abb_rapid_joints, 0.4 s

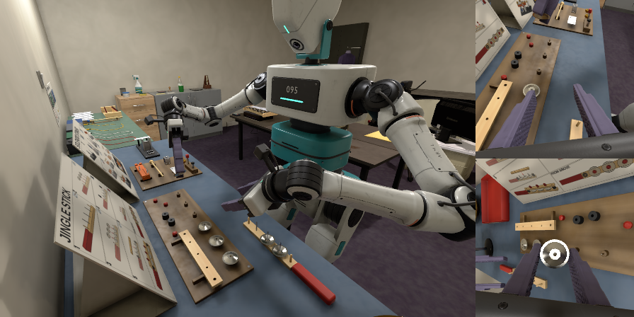R joints 42 48 -34 104 -91 74 51, 502 -136 939, 22 67 -71, -14 -70 -70, 43. L joints 33 51 -37 112 -81 63 -30, 428 82 924, 8 -81 -57, -94 -26 24, 59. Torso joints 346. Base. Camera 716 539 1283, -50 -76 -40, -83 56 -1
T_ROB_R: MoveAbsJ [42.1,47.6,-34.0,104.5,-91.4,74.1,50.7], vmax, fine, tool0;
T_ROB_R: g_MoveTo 43.4;
T_ROB_L: MoveAbsJ [33.5,51.2,-37.3,112.4,-80.7,63.2,-30.1], vmax, fine, tool0;
T_ROB_L: g_MoveTo 58.8;
Set_torso [346.0];
Set_base [0.0,0.0,0.0];

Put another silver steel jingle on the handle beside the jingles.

T_ROB_R: MoveAbsJ [36.1,45.3,-28.3,103.9,-83.7,65.7,53.5], vmax, fine, tool0;
T_ROB_R: g_MoveTo 34.0;
T_ROB_L: MoveAbsJ [30.4,42.7,-32.6,102.2,-68.6,60.8,-42.3], vmax, fine, tool0;
